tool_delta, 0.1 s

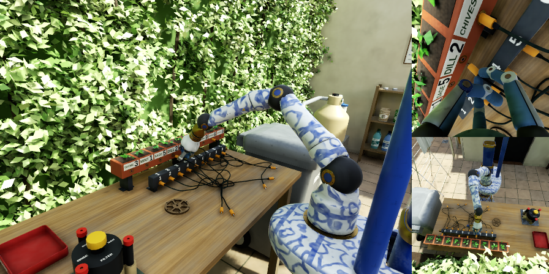R -100 500 1149, -44 82 36, 63 57 -53, 14, tips 0 29 102, 8 0 143, -9 1 143. Base. Camera 602, 1 32 95, 100 -4 0

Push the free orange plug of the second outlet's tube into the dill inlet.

R503495503503500500499t500500500i484499491m517498491 B500500500
